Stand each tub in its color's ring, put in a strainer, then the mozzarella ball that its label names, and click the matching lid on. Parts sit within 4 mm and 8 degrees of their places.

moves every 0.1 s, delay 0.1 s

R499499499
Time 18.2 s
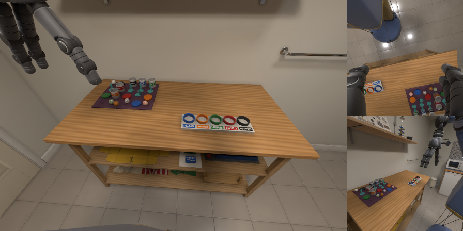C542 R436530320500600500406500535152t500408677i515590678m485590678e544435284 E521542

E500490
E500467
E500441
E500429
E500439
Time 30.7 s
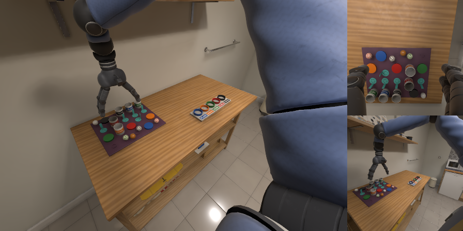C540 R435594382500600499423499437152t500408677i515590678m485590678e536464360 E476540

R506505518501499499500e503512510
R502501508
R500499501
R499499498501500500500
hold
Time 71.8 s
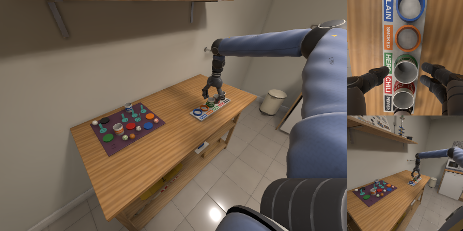C540 R568636461500600500433500574069t500453677i515545678m485545678e622524369 E476540

R479471489e493486500
R463480482e488489504
R453489478
R451494477
R451498477
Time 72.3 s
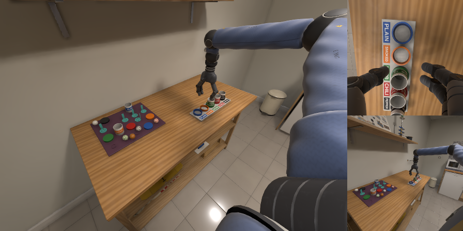C540 R552625453501600500433500574069t500453677i515545678m485545678e619518370 E476540

R451499477e481498510
R450499476e479496510
R450499476e478498511
R451499477e477499511
R451499477500500501500e476499511
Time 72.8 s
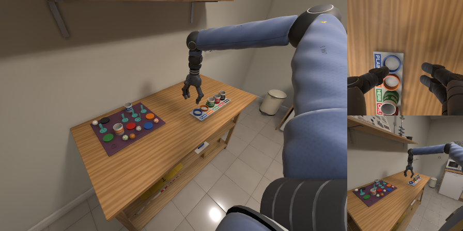C540 R526625442501600500433501574069t500453677i515545678m485545678e609515374 E476540

R451499477e474498511
R451498476e471499512
R451499477e472500511
R450500476e469500511
R450499477e466497510
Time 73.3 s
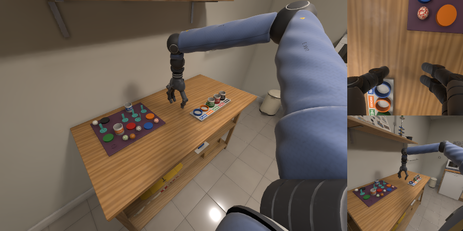C540 R501626430501600500433500574069t500453677i515545678m485545678e595513380 E476540

R451498477e462487507
R451498477e461484505
R450498476e461492506
R451499476e464500507
R451500477e462503507
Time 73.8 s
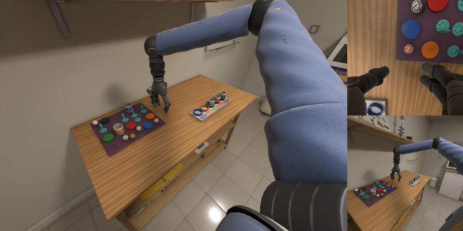C540 R473626417501600500433500574069t500453677i515545678m485545678e570507384 E476540

R451499478e461502506
R451499476e460503505
R450499476e459503504
R451499477e458503502
R450499476e457504501
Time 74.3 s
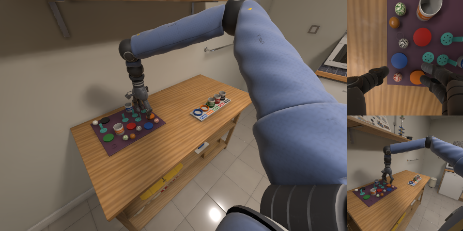C540 R450626406501600500433501574069t500453677i515545678m485545678e553507386 E476540

R451500476e457504499
R450500476e456505498
R452501477e457506497
R456505479e460508497
R462508481e465510497
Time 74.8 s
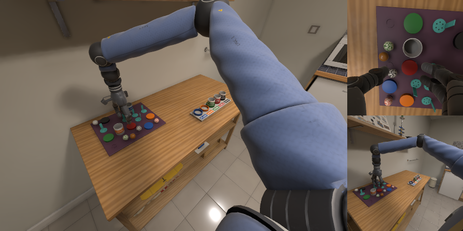C540 R425627395501600500433501574069t500453677i515545678m485545678e529508385 E476540

R474510487
R485511492
R495507497
R499502498
hold
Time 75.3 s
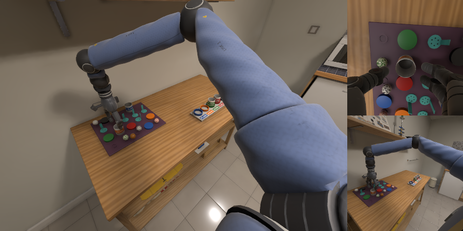C540 R415632390501600500433501574069t500453677i515545678m485545678e518512384 E476540

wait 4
R500499499
hold
R500499499
R500499499
hold
R500504498t500508500i500492500m500492500
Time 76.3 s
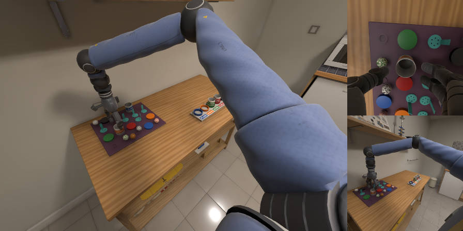C540 R415632390500600500433500574069t500453677i515545678m485545678e518512384 E476540

R499513498t500512500i500488500m500488500
R499519498t500512500i500488500m500488500
R499520498t500505499i500496499m500496499
R500514498t500503500i500497500m500498500e498508502
Rt500505499i500497499m500497499e498504501
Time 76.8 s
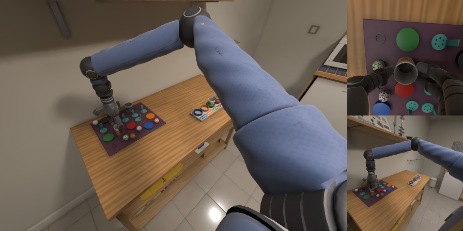C540 R415640390500600499433501574047t500464676i515534678m485535678e517517385 E476540

R500499499t500509498i500493499m500492499
Rt500513497i500490498m500489498
Rt500511497i500492498m500490498
hold
R499497499t500509498i500494499m500492499
R499495498t500508498m500493499
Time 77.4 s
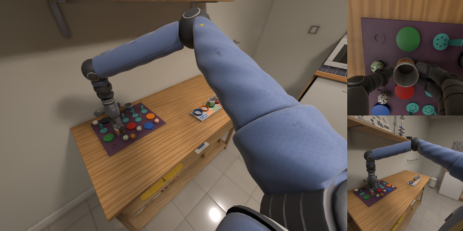C540 R415641390500600500433500574044t500466676i515532678m485533678e517517386 E476540

R499489498t500507498i500495499
R500484499t500507499m500493499
R500477499t500506499i500495499m500494499
R500472499
R499471499i500496499e502484495
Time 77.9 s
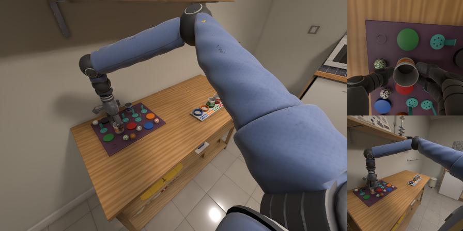C540 R415635390500600500433500574044t500466677i515532678m485534678e518514385 E476540

R499476499t500506499m500495499e501486495
R499484498
R500492499
Rt500505499
Ri500497500
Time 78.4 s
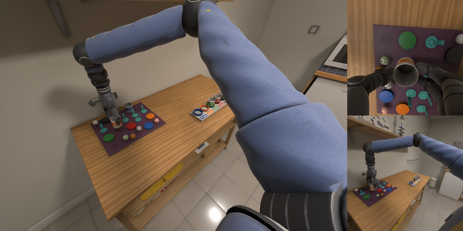C540 R415625390500600500433500574045t500466677i515532678m485534678e519508383 E476540

R499499498m500496499
hold
Ri500497499
R499499498
hold
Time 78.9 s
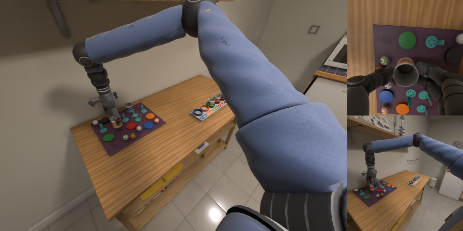C540 R415625390500600500433500574045t500466677i515533678m485534678e519508383 E476540

hold
hold
R503490500
R509482502
R524480509
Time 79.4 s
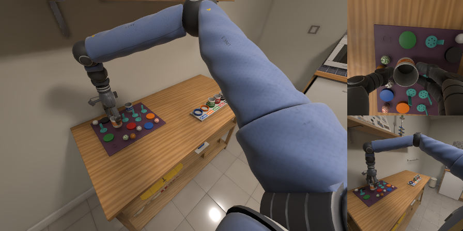C540 R416623390500600500433500574045t500466677i515533678m485534678e519507383 E476540

R538485514e537490503
R547490519
R549494519
R550497520e546501504
R549498519e544500502
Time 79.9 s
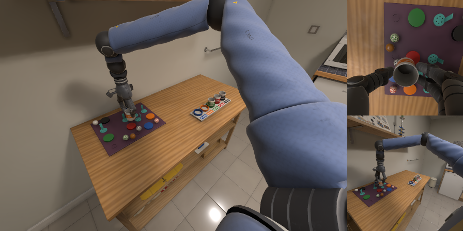C540 R440618400500600500433500574045t500466677i515533678m485534678e544503384 E476540

R549498519e544500500
R550498519e543502499
R550497520e543503498
R551497520e543504497
R551498520e541505496
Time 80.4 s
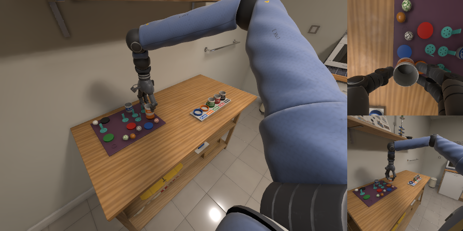C540 R464617410500600500433500574045t500466677i515533678m485534678e563503384 E476540

R549498519e539504494
R550498520e539503493
R549498519e537504492
R550498520e537506492
R550497519e535506491
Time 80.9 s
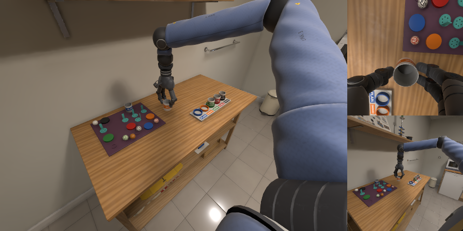C540 R490617421500600500433500574045t500466677i515533678m485534678e585504380 E476540

R550497520e534505490
R550498519e532507490
R549498519e530507490
R549497519e528507490
R550497519e526507490
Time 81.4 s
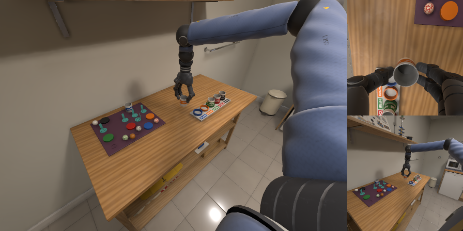C540 R516617432499600500433500574045t500466677i515533678m485534678e603507374 E476540

R551498519e525507490
R549498520e522507491
R550499519e520508492
R549504519e519511493
R546510518e516512495
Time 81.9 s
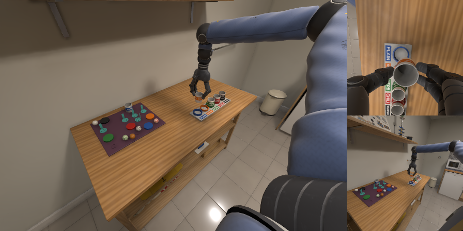C540 R543617443499600500433500574045t500466677i515533678m485534678e617510368 E476540

R531522512e509515500
R513531504e502517505
R503530500e499516506
R500521498e498511505
R499509498
